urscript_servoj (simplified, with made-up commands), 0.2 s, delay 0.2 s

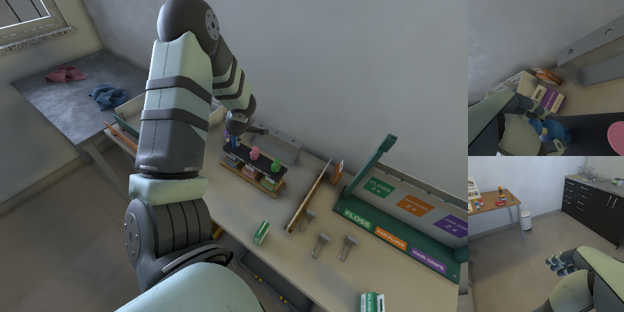R joints 167 7 18 92 83 -34 83, 468 -372 1324, 64 -26 -73, -57 -79 -21, 81, tips 13 -10 103, 18 89 104, 3 90 105, -11 90 102. L joints 147 37 -19 115 30 14 18, 389 520 957, -4 -2 -100, -45 -89 4, 23, tips 13 -22 104, 17 -57 105, 3 -58 105, -10 -52 102. Torso joints 787. Base. Head 58 50. Camera 94 66 1516, 34 55 -77, 85 -53 0
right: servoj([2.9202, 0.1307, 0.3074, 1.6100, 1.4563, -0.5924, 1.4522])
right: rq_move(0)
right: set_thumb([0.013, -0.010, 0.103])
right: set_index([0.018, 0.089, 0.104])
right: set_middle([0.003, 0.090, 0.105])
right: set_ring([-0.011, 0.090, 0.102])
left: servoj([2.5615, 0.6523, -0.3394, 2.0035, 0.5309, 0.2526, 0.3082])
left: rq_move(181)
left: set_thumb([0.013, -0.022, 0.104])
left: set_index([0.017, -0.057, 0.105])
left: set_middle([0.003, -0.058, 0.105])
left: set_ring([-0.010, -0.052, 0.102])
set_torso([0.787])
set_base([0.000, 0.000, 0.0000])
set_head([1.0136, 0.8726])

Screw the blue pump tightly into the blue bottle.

right: servoj([2.9177, 0.1288, 0.3073, 1.6068, 1.4565, -0.5934, 1.4513])
left: servoj([2.5756, 0.6830, -0.3583, 2.0044, 0.4976, 0.2618, 0.2881])
left: rq_move(228)
left: set_thumb([0.014, -0.041, 0.097])
left: set_index([0.017, -0.046, 0.102])
left: set_middle([0.004, -0.050, 0.103])
set_base([0.000, 0.000, -0.0001])
